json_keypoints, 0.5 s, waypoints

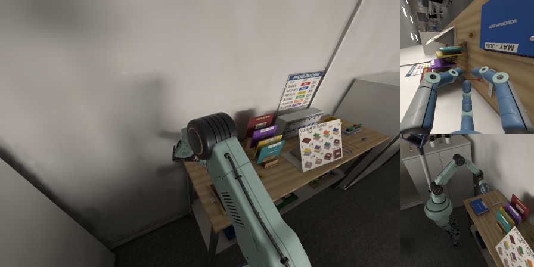R 501 -151 174, -10 -88 -45, 52 34 -78, 21, tips 0 -18 146, 16 9 147, -16 9 147. Base. Camera 49 174 738, 75 -33 -57, -40 -91 0
{"arm": {"points": [513.2, -45.3, 228.9, 490.2, -158.5, 190.4, 511.5, -144.4, 158.3], "thumb": [0.0, -18.2, 146.5], "index": [16.2, 9.3, 146.6], "middle": [-16.4, 9.0, 146.6]}, "base": [0.0, 0.0, 0.000]}

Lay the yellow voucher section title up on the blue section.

{"arm": {"points": [499.9, -150.6, 271.8, 490.1, -259.1, 217.3, 526.7, -246.9, 202.2], "thumb": [0.0, -18.1, 146.5], "index": [16.3, 9.5, 146.6], "middle": [-16.4, 8.9, 146.6]}, "base": [0.1, 0.0, 0.000]}
